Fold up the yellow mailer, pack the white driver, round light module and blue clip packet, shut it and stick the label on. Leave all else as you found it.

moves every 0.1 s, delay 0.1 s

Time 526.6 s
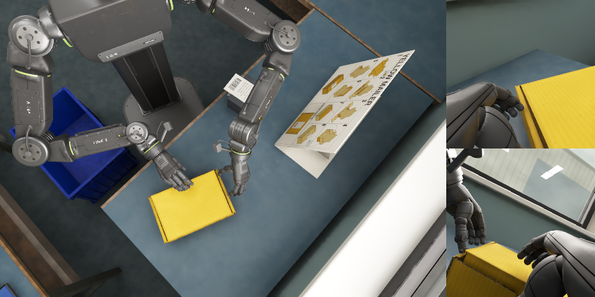C575 R473735290553580472535450421061t513502604i518575606m503576605r489576602l478575591e366710308 L505740284452585479454496589058t513496605i518425605m503426605r489425602l477423591e545692384

R499500504511503508500
R499500502
hold
hold
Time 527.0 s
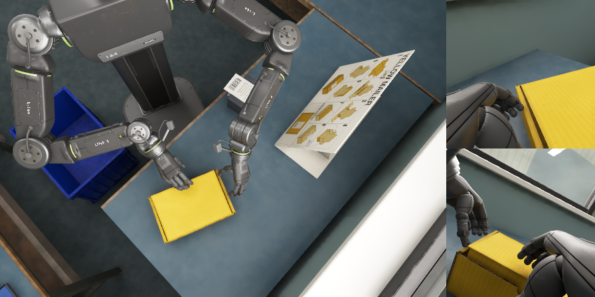C575 R473736291545587481536463414060t513503605i518575606m503576605r489576602l478576591e369707305 L505740284452585479454496589058t513496605i518425605m503426605r489425602l477423591e545692384

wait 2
R499502501500499500500
R500504502
R499506502
R500507501
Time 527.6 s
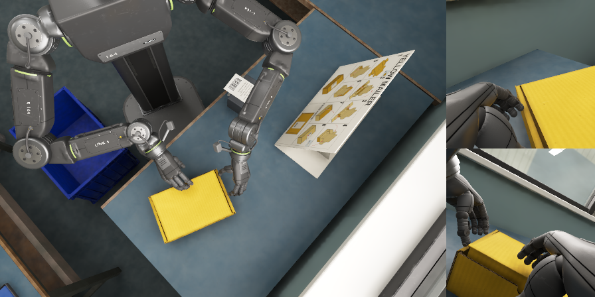C575 R473736291545587481536463415060t513503605i518575606m503576605r489576602l478576591e369707305 L505740284452585479454496589058t513496605i518425605m503426605r489425602l477423591e545692384

R499507501
R500507501
R499507501
R499508501
